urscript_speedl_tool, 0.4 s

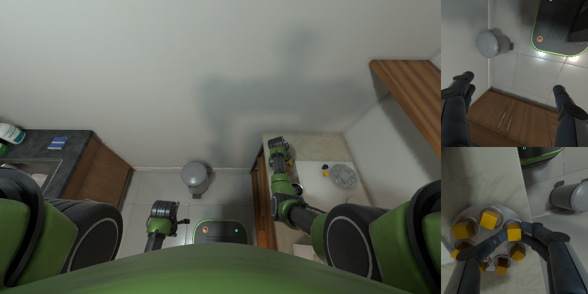R 349 931 402, -6 100 -1, -98 -6 18, 17, tips 0 -18 145, 12 16 146, -12 16 146. L -228 869 81, -8 96 28, 4 28 -96, 126, tips 0 75 145, 12 -74 147, -12 -74 147. Base. Camera 1791, 0 87 50, 100 0 0

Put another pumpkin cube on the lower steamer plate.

speedl(in_tool([-0.001, 0.000, 0.001, 0.00, 0.00, 0.00]), a=5) # right
rq_move(210) # right
set_thumb([0.000, -0.031, 0.008]) # right
set_index([0.000, 0.027, 0.006]) # right
set_middle([0.000, 0.027, 0.006]) # right
speedl(in_tool([0.000, 0.000, 0.000, 0.00, 0.00, 0.00]), a=5) # left
rq_move(0) # left
set_thumb([0.000, 0.000, 0.000]) # left
set_index([0.000, 0.000, 0.000]) # left
set_middle([0.000, 0.000, 0.000]) # left
set_base([0.000, 0.000, 0.000])
